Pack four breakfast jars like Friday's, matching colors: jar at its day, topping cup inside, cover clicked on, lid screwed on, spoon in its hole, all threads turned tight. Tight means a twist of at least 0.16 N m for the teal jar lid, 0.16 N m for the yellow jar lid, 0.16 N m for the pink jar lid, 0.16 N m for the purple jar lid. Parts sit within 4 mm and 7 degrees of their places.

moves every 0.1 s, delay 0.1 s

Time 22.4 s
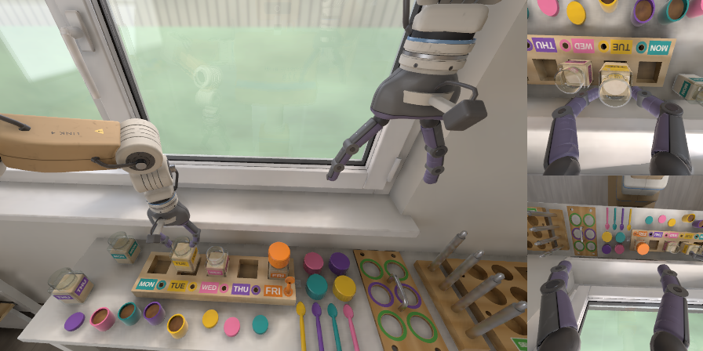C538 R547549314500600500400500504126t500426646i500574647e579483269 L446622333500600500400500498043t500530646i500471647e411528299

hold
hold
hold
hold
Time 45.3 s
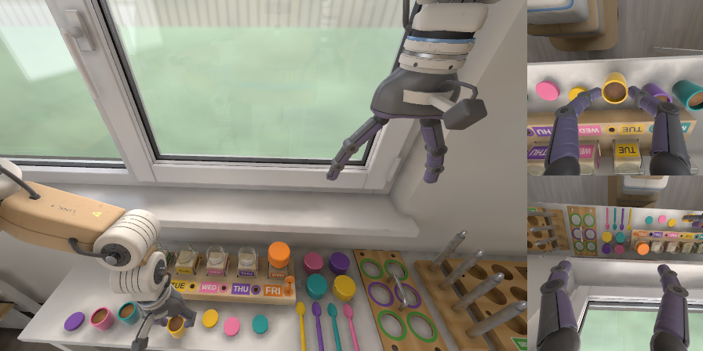C538 R547549315500600500400500504126t500426646i500574647e578483269 L448648296500600500400500504037t500527647i500473647e405547298

L501497500
L501489503i500504499e503491501
L500479507e502481501
L499468516e498474500
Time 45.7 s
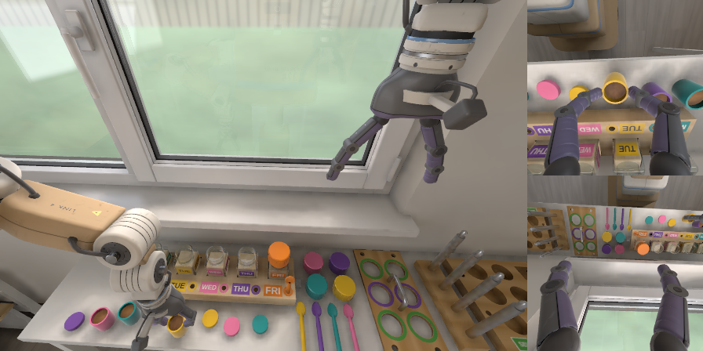C538 R547549315500600500400500504126t500426646i500574647e578483269 L449646296500600500400500504037t500527646i500474647e405546299

L498461524
L498459530
L498459532500500501500
L498462534
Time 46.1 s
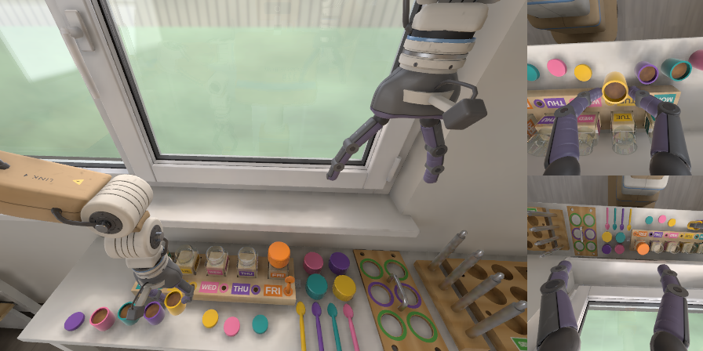C538 R547549315500600500400500504126t500426646i500574647e578483269 L448632306500600500400500504037t500527646i500473647e403534298

L497464535
L496468536
L497474536
L498486534
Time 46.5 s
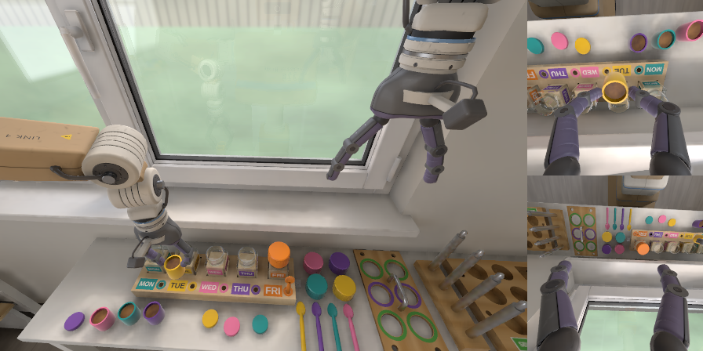C538 R547549314500600500400500504126t500426646i500574647e578483269 L446618320500600500400500504037t500527646i500473647e404525296

L500497530e519500507
L501505520e515503506
L501508510
L501506503
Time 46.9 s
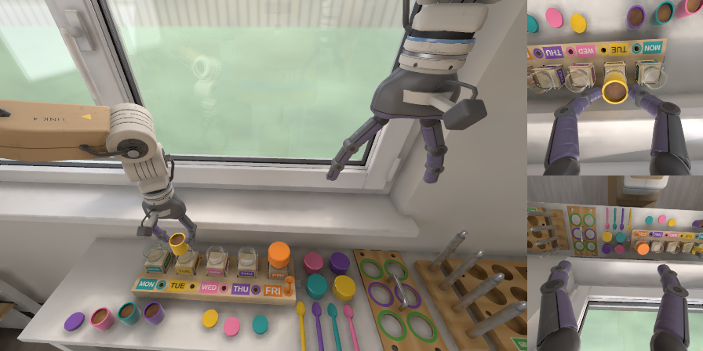C538 R547549314500600500400500504126t500426646i500574647e578483269 L446616333500600499400500504037t500527646i500473647e410524298

L500501500
hold
hold
hold
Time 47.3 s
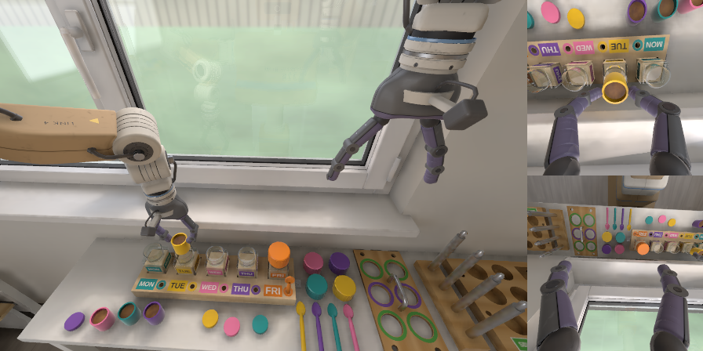C538 R547549314500600500400500504126t500426646i500574647e578483269 L446617334500600500400500505037t500527646i500473647e411525299

L500504498t500493498i500509498
L501511498t500489497i500515496
L501517498t500489496i500516495
L501519498t500488497i500517495
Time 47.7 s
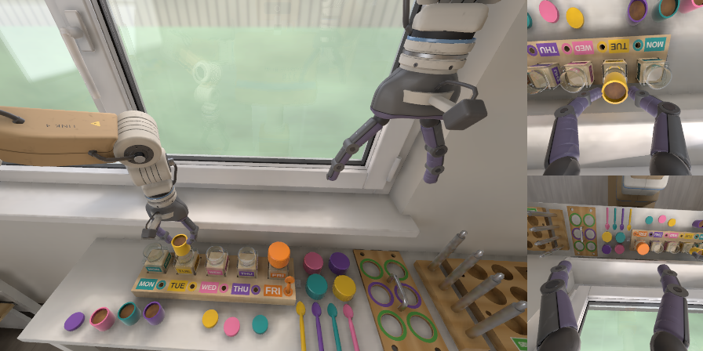C538 R547549314500600500400500504126t500426646i500574647e578483269 L446620334500600500400500504036t500526646i500474647e411527299

L500518498i500517495
L500515499t500489497
L500509499
hold
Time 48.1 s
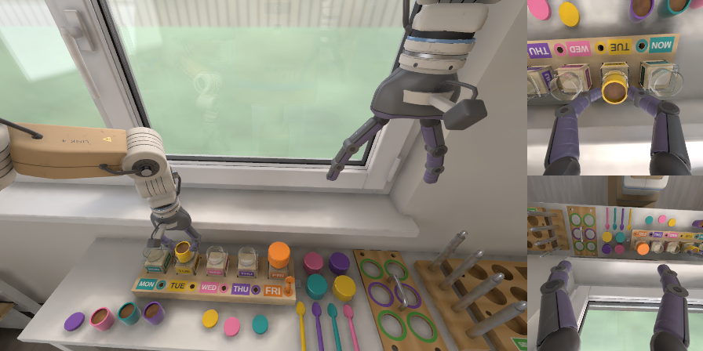C538 R547549314500600500400500504126t500426646i500574647e578483269 L446628333500600500400500504034t500525646i500474647e412532300

hold
hold
Lt500494499i500509498
L501496498t500499500i500501500
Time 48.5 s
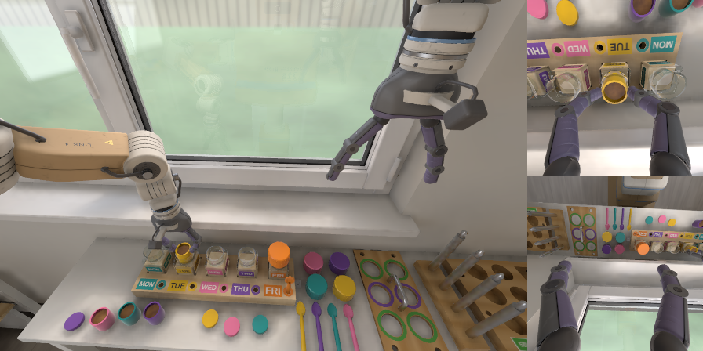C538 R547549314500600500400500504126t500426646i500574647e578483269 L446629334500600500400500504034t500525646i500474647e412533300

L500490498t500502500i500498500
L499485495500502500500t500504500i500496500
L494489485500510500500t500511500i500490500
L488500473500518500500t500513500i500488500
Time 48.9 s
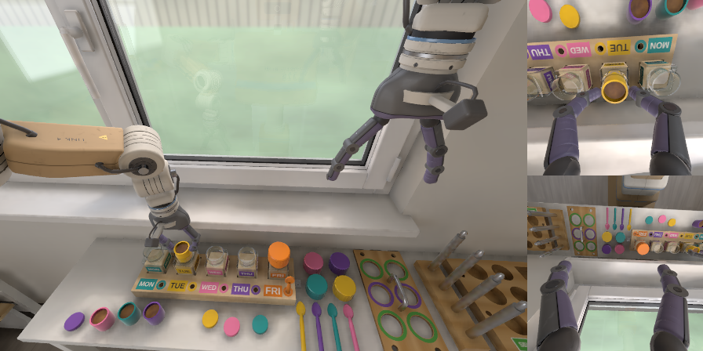C538 R547549314500600500400500504126t500426646i500574647e578483269 L445625332500600500400500507042t500529646i500471647e411531300

L483509463500524500500t500509500i500492500e474499490
L480514458500525500500e474502489
L481519457500521500500e474507489
L482523460500513500500e477516490
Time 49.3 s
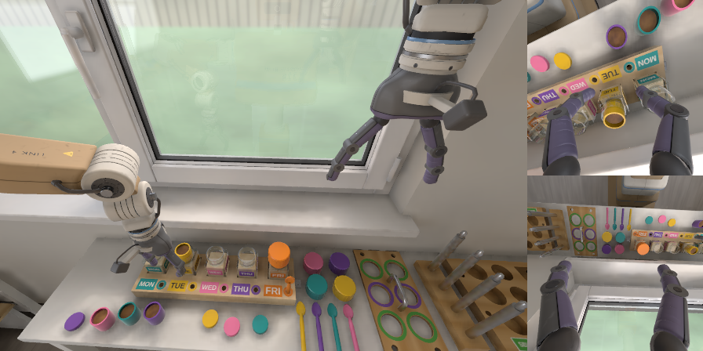C538 R547549314500600500400500504126t500426646i500574647e579483269 L438629318500600501408499538062t500540646i500461647e401530296

L484525464499506500500e477524490
L487524469
L491520479
L495513489
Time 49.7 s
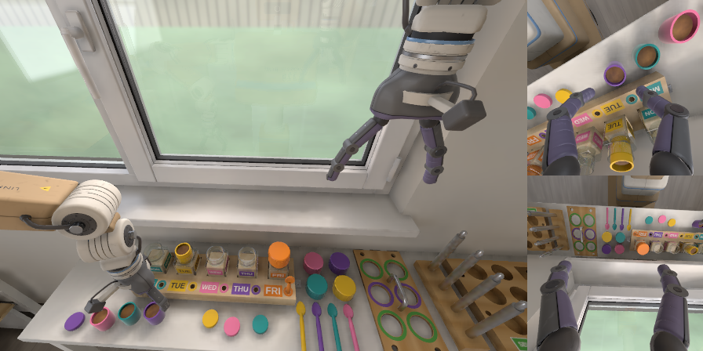C538 R547549315500600500400500504126t500426646i500574647e579483269 L432640304500600500411500546062t500540646i500461647e392538292

L499506495
hold
hold
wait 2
L500505499500503500500t500495500i500505500
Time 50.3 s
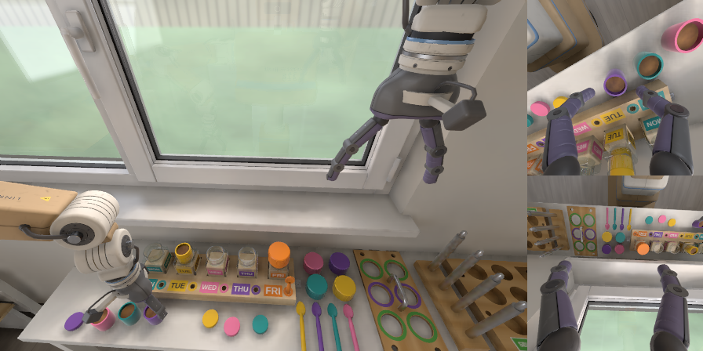C538 R547549315500600500400500504126t500426646i500574647e579483269 L431643303500600500411500546062t500540646i500461647e390540291

L500511499501506500500
L500513498501507500500t500495500i500505500
L501510499501505500500t500495500i500505500
L500505499500503500500t500495500i500506500
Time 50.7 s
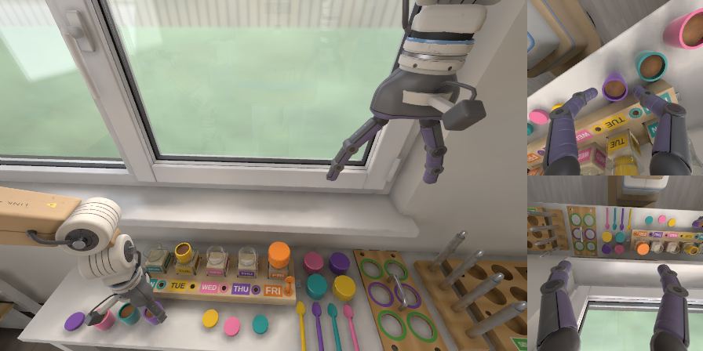C538 R547549315500600500400500504126t500426646i500574647e579483269 L431647303500600500415500552052t500535646i500466647e391543291

Lt500494500i500506500
Lt500494500i500506500
Lt500494500i500506500
L501499499t500494500i500506500
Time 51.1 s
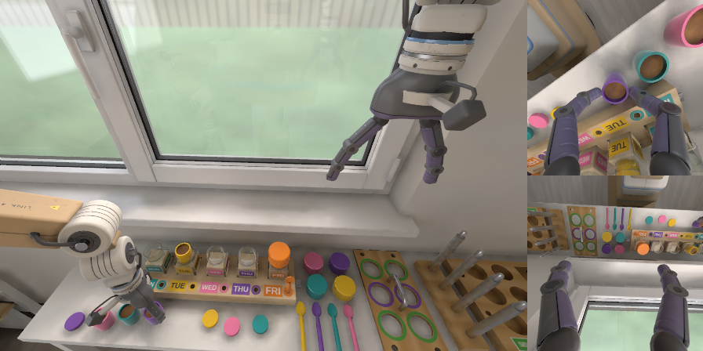C538 R547549315500600500400500504126t500426646i500574647e579483269 L431648303500600500415500553038t500528646i500473647e391544291

Lt500497499i500505499
Lt500497499i500506498
L502497499
L505488501
L509477503t500496499
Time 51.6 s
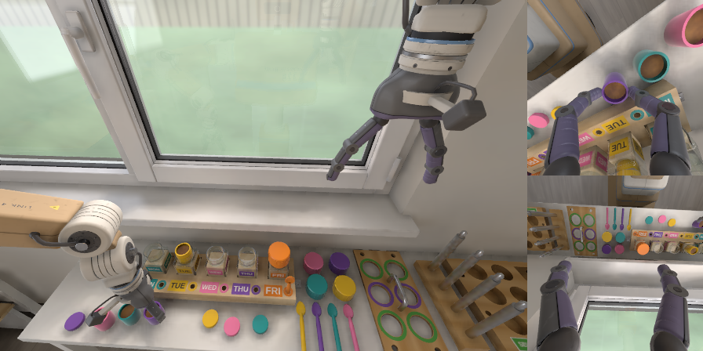C538 R547549315500600500400500504126t500426646i500574647e579483269 L431648303500600500415500553036t500527647i500474647e391544291

L518466507
L527460511
L534460515500498500500
L537464516499496500500e534476514
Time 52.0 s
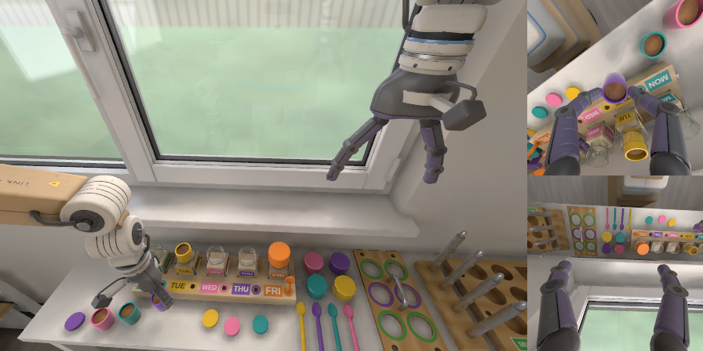C538 R547549315500600500400500504126t500426646i500574647e579483269 L439634307500600501415500553036t500527646i500474647e395537294

L540466518500494500500
L542469519500493500500
L544472520500492500500
L544473520500492500500
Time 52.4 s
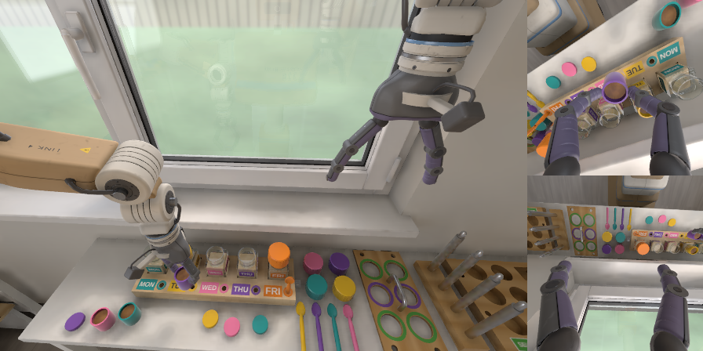C538 R547550315500600500400500504126t500426646i500574647e579483269 L455622315500600500411500546036t500527646i500474647e408528299

L543474520500492500500
L544476519500491500500e547485502
L544481520500492500500e551486499
L544489521501493500500e553493497
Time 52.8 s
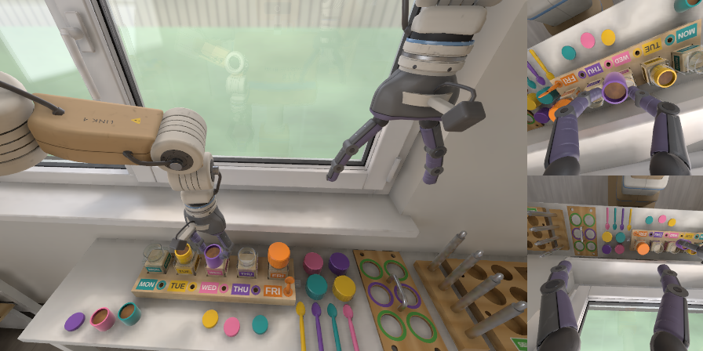C538 R547549314500600500400500504126t500426646i500574647e579483269 L473612323500600500406500534036t500527646i500474647e426523301

L540503519
L532515515
L520518509
L509514504
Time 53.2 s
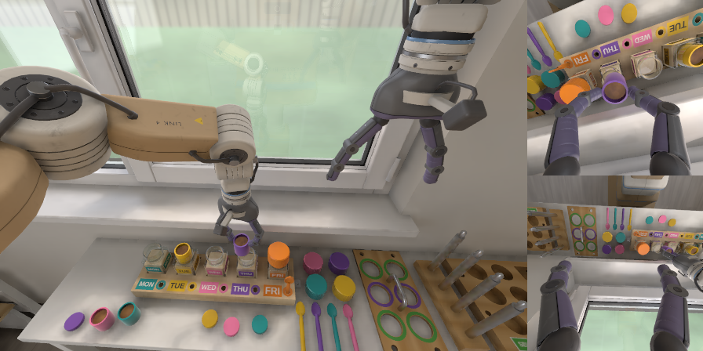C538 R546549314500600500400500504126t500426646i500574647e578483269 L488614331499600499405500530036t500527646i500474647e446524300

L502508500
hold
hold
hold
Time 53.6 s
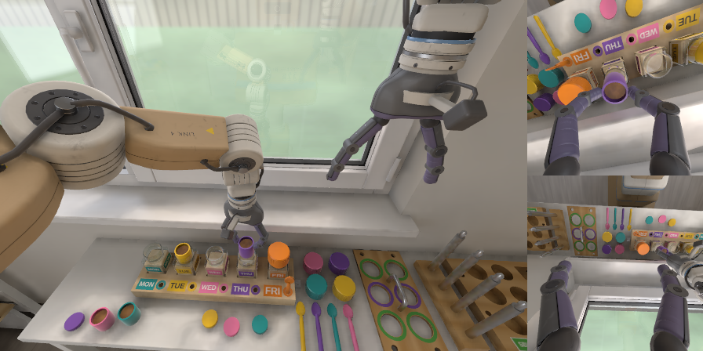C538 R546549314500600500400500504126t500426646i500574647e578483269 L490618332500600500405500530036t500527646i500474647e450527300

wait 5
L498499498
hold
hold
hold
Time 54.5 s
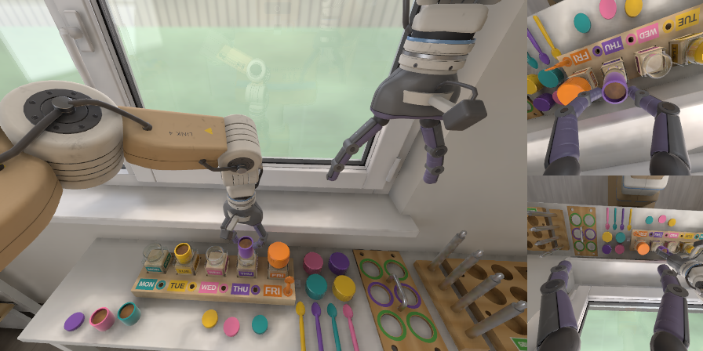C538 R546549314500600500400500504126t500426646i500574647e578483269 L489618332500600500405500530036t500527646i500474647e449527300

L498504498t500493498i500509498
L498511498t500489496i500515495
L498517498t500489496i500517495
L499519499t500488497i500518495
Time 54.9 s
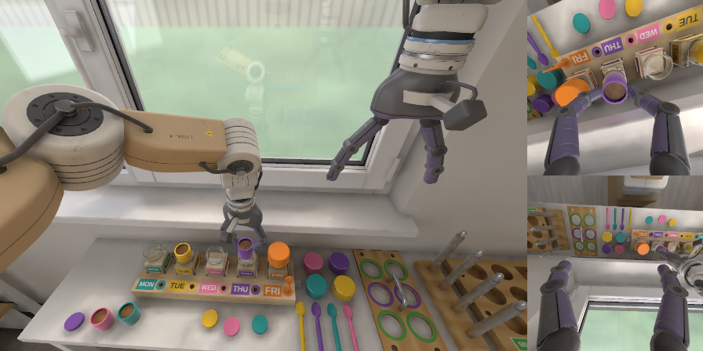C538 R546549314500600500400500504126t500426646i500574647e578483269 L489620331500600500405500530035t500526646i500474647e449529301

L499519499t500489497
L500515499
L500508498
hold
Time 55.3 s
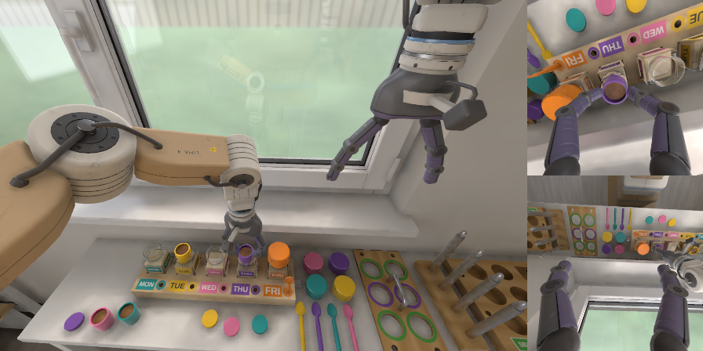C538 R546549314500600500400500504126t500426646i500574647e578483269 L489628331500600500405500530034t500525646i500475647e450534301

hold
L499500499
hold
hold
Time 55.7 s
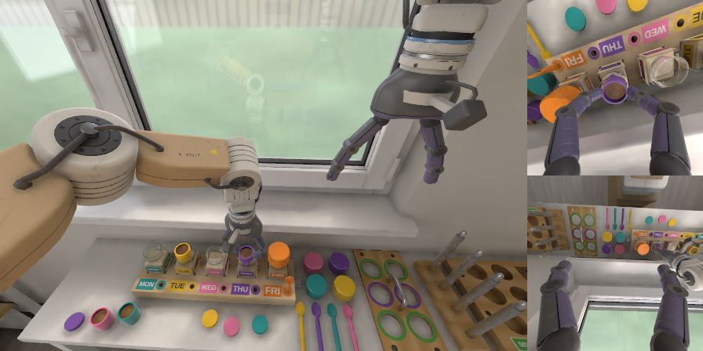C538 R547549314500600500400500504126t500426646i500574647e578483269 L489628332500600500405500530034t500525646i500475646e450534301

L499499498t500491498i500513497
L498497498t500497499i500504499
L495489497t500501500i500499500
L490480495t500503500i500497500
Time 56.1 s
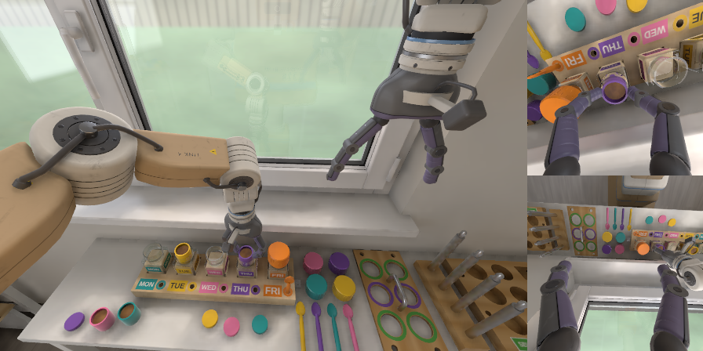C538 R546549314500600500400500504126t500426646i500574647e578483269 L489628331500600500405500530036t500526646i500474647e449534301

L475474489t500505500i500496500
L459476483t500513500i500488500
L449487479499501500500t500511500e445486501
L445500478499502500500e445494498
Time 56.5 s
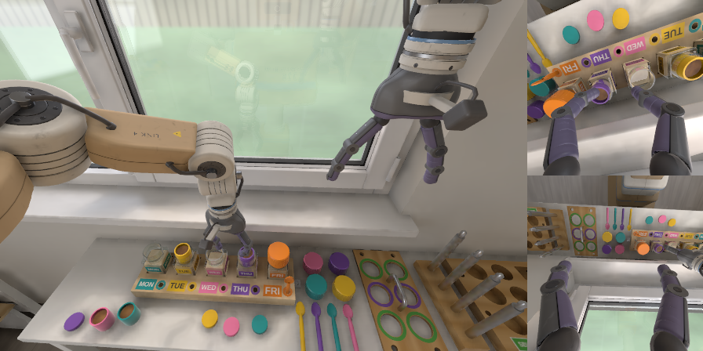C538 R546549314500600500400500504126t500426646i500574647e578483269 L477619327500600501405500530053t500535646i500466647e437527302

L444509477499502500500i500497500e446500495
L445511477499503500500e447502491
L446511477499503500500
L447511478500503500500
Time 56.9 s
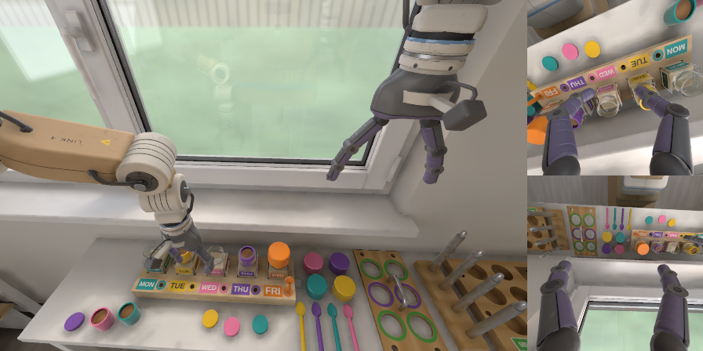C538 R547549314500600500400500504126t500426646i500574647e579483269 L455623318500600500406500534062t500539646i500461647e414526300

L446512478
L447514478500502501500
L451518479499502501500e458518477
L454522480
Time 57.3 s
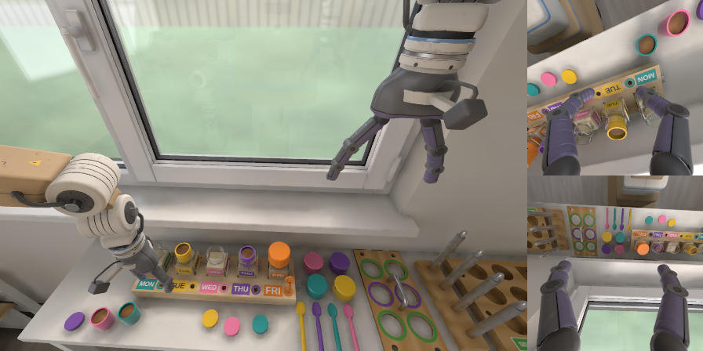C538 R547549314500600500400500504126t500426646i500574647e579483269 L434628309501600501407500537062t500539646i500461647e394529292

L458525483e467525476
L465526485e473525478
L475523489
L486516493
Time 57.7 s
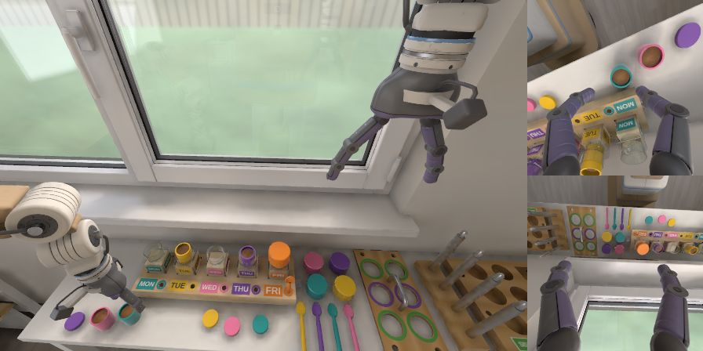C538 R547549315500600500400500504126t500426646i500574647e579483269 L417639302500600499407501538062t500539646i500461647e380538282

L496507497
hold
hold
hold
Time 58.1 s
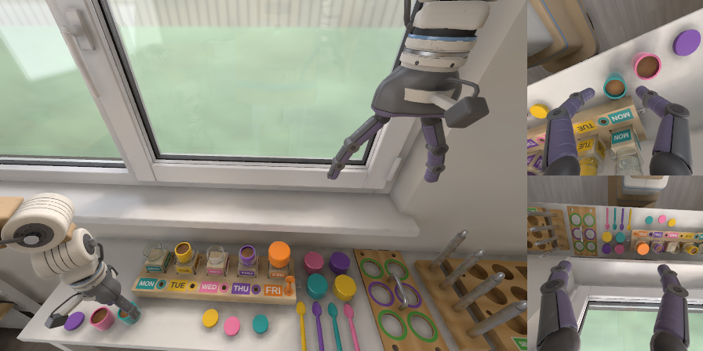C538 R547549315500600500400500504126t500426646i500574647e578483269 L415642302500600500407500538062t500539646i500461647e378541279

hold
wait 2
L503498500
hold
L502498500
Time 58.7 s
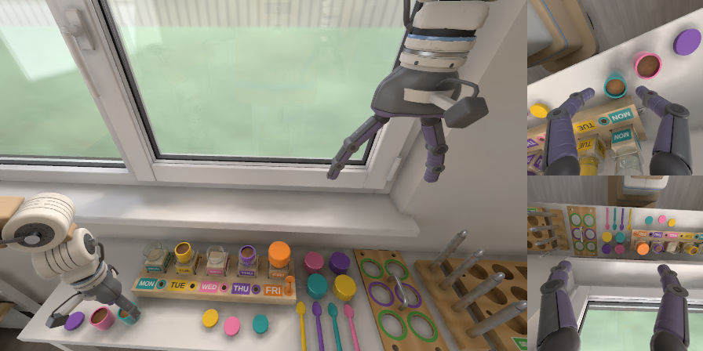C538 R547548315500600500400500504126t500426646i500574647e578483269 L416642302500600500407500537062t500539646i500461647e378541280

hold
hold
L501504500t500495500i500505500
L501510500
L501512500t500495500i500505500
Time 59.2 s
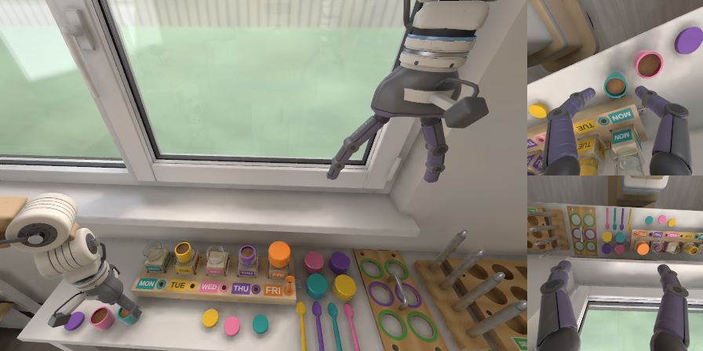C538 R547548315500600500400500504126t500426646i500574647e578483269 L416644302500600500407500537057t500537646i500463647e378542280

L501510500501501500500t500495500i500505500
L501505500t500495500i500505500
Lt500495500i500506500
Lt500495500i500506500
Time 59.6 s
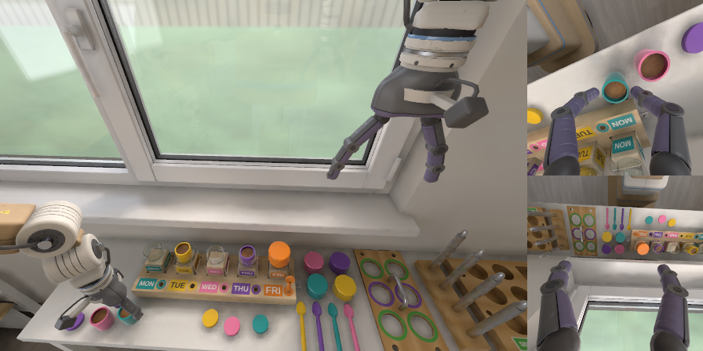C538 R547548315500600500400500504126t500426646i500574647e578483269 L416647303500600500408500538045t500531646i500469647e379544281

Lt500495500i500506500
Lt500495500i500506500
Lt500498500i500504499
Lt500497499i500506498
L501497499t500495499i500508498
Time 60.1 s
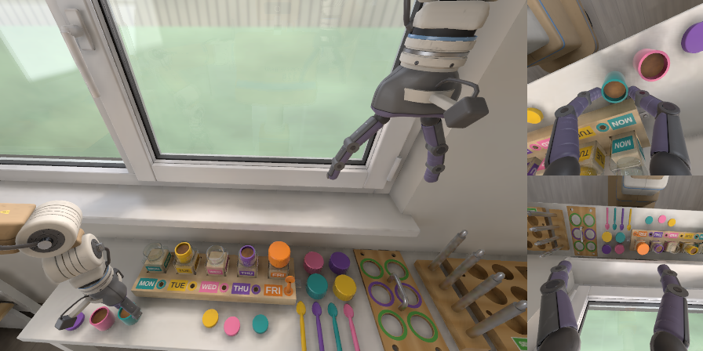C538 R547548315500600500400500504126t500426646i500574647e578483269 L416647303500600500408500538037t500527647i500473647e379544281

L501486502i500507498
L502472506
L505458513500498500500
L508451520500496500500
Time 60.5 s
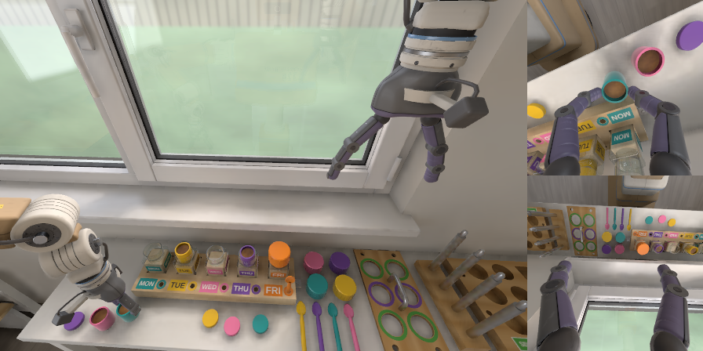C538 R547548315500600500400500504126t500426646i500574647e578483269 L416642304500600501408500538036t500527647i500474647e379542280

L511450529499490500500e515472512
L513455535499485500500e522473517
L515459539500480500500e526476519
L515466539500480501500e529478519
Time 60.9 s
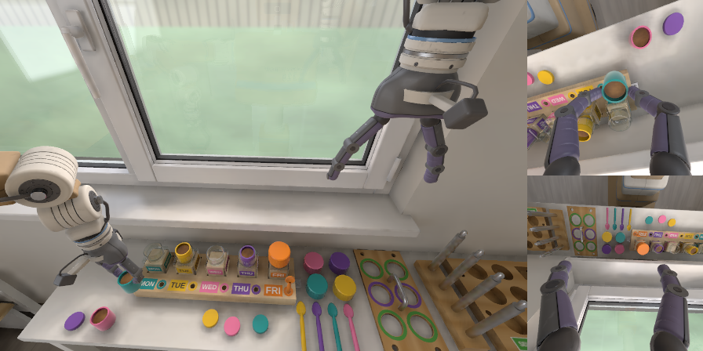C538 R547549315500600500400500504126t500426646i500574647e579483269 L419624315501600500403501526036t500527647i500474647e383531284

L511477538500485501500e530485519
L507490535500491500500e529493518
L503502524e519503513
L502507513e511506508
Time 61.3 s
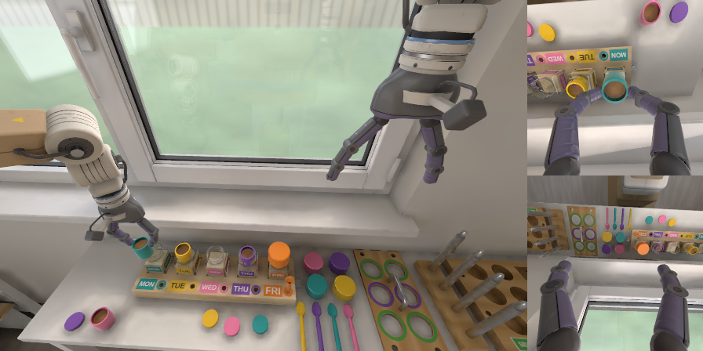C538 R547549315500600500400500504126t500426646i500574647e578483269 L423615331500600499400500505036t500527647i500474647e394525291

L500506504
hold
hold
hold
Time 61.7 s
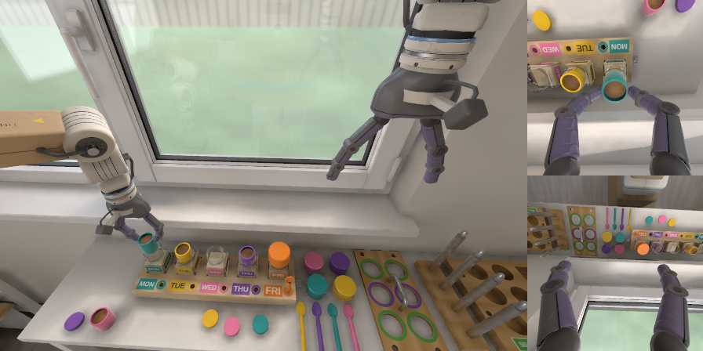C538 R547549314500600500400500504126t500426646i500574647e579483269 L424617334501600500400501504036t500527647i500474647e396526293

hold
L501502499t500492497i500511497
L502507500500500501500t500488496i500516495
L502511500t500487496i500518495
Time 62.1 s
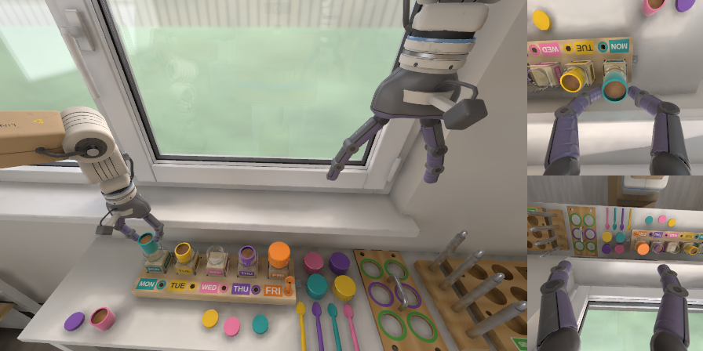C538 R547549314500600500400500504126t500426646i500574647e578483269 L424618335501600500400501504036t500526646i500474647e396527293

L501512499
L500514498
L500515499
L501514499
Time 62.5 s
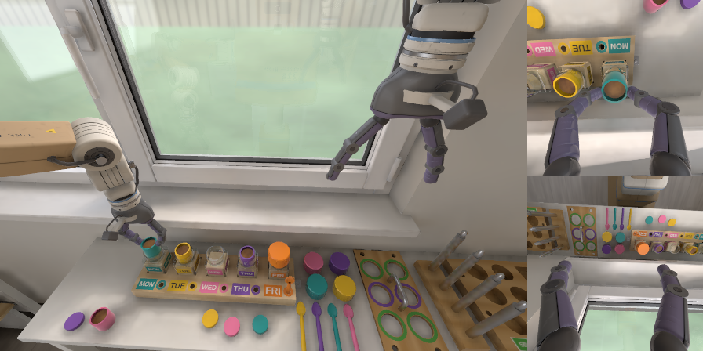C538 R547549314500600500400500504126t500426646i500574647e578483269 L424623335500600500400500504034t500525646i500474647e397530294

L501510499501500500500
L501504498
L501500498
hold
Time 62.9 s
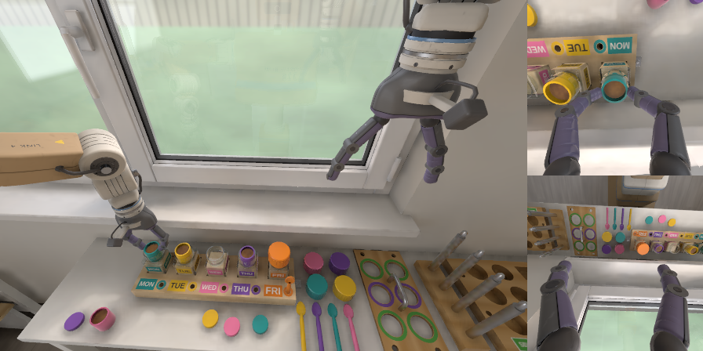C538 R547549314500600500400500504126t500426646i500574647e579483269 L424628335500600500400500504034t500525646i500474647e397533294

hold
Lt500494499i500509498
L501496499t500499500i500501500
L499489497t500502500i500498500
L497481493t500504500i500496500
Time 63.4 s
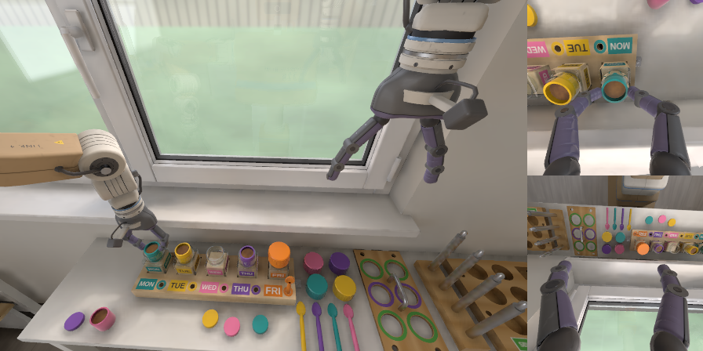C538 R547549314500600500400500504126t500426646i500574647e579483269 L424628335500600500400500504036t500526646i500474647e397533294

L490476482t500510500i500490500
L483478471t500513500i500488500
L478492464t500509500i500491500
L475508462e471504477
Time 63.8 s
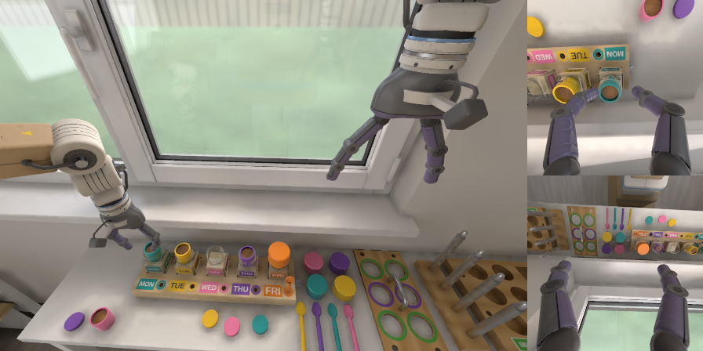C538 R547549314500600500400500504126t500426646i500574647e578483269 L420620329500600501400500504054t500536646i500465647e390528289

L476520462i500499500e474509478
L477526463
L479527466
L479528467e478524477
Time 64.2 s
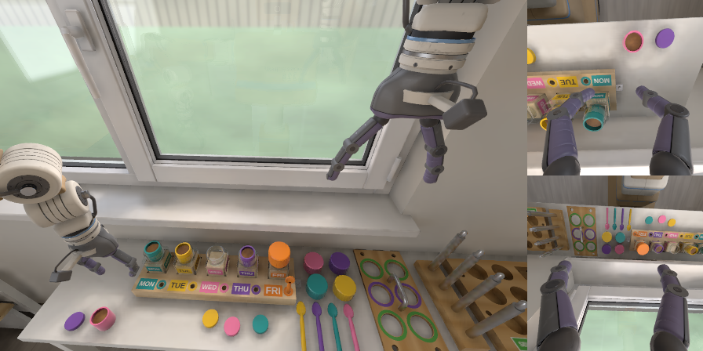C538 R547549315500600500400500504126t500426646i500574647e579483269 L410627314500600501400500504062t500540646i500461647e378532279

L481526470
L483524473
L490518482e492514487
L495513490e496512493
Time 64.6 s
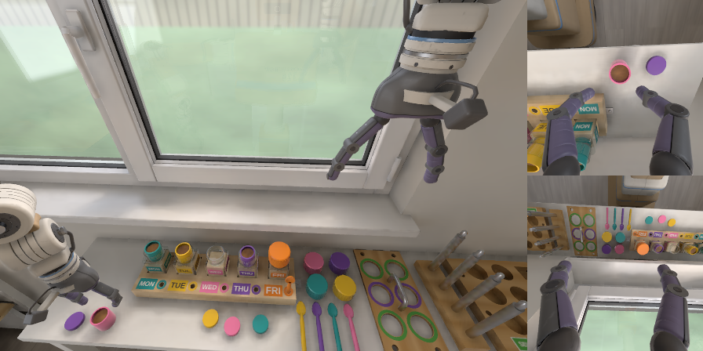C538 R547549315500600500400500504126t500426646i500574647e579483269 L402639302500600500400500504062t500540646i500461647e371540270

L498506496
hold
hold
hold
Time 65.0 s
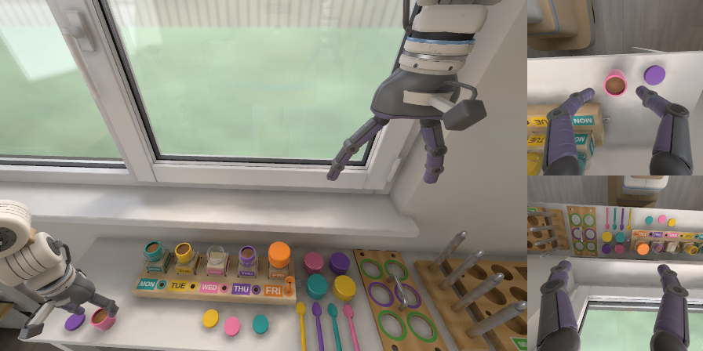C538 R547549315500600500400500504126t500426646i500574647e579483269 L400643299500600500400500504062t500540646i500461647e369543267

hold
L501504499t500495500i500505500
L501510499
L500512499t500495500i500505500
L500509499t500495500i500506500
L501505499t500495500i500506500
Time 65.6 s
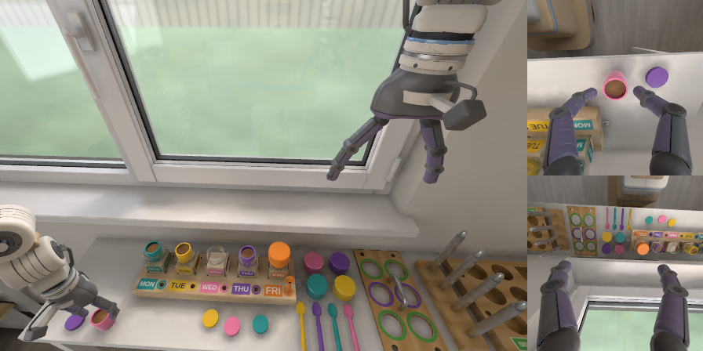C538 R547549315500600500400500504126t500426646i500574647e579483269 L400646299500600500400500504053t500535646i500465647e370545268

Lt500495500i500506500
L500499499500500500500t500494500i500506500
Lt500494500i500506500
Lt500494500i500506500
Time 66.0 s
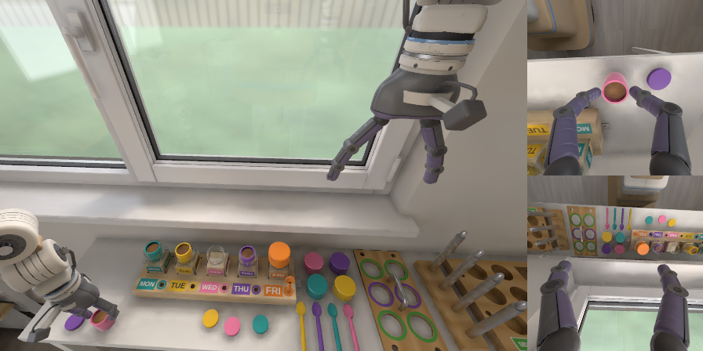C538 R547549315500600500400500504126t500426646i500574647e579483269 L400648299500600500400500504040t500529646i500472647e370546269

Lt500497499i500506498
Li500507498
L502497500
L507489502t500496499i500505499
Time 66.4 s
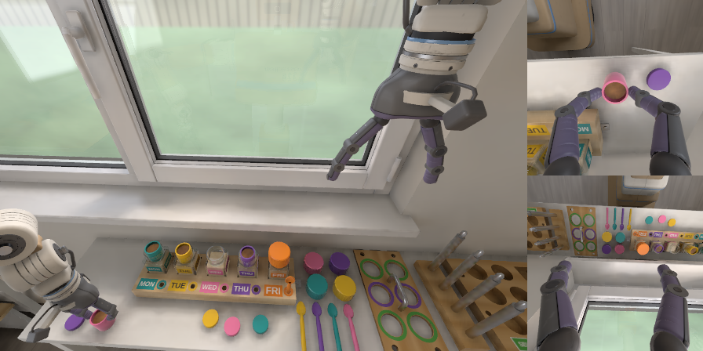C538 R547549315500600500400500504126t500426646i500574647e579483269 L400648299500600500400500504037t500527646i500474647e370546269

L513479505
L525470510
L536464515
L543462520
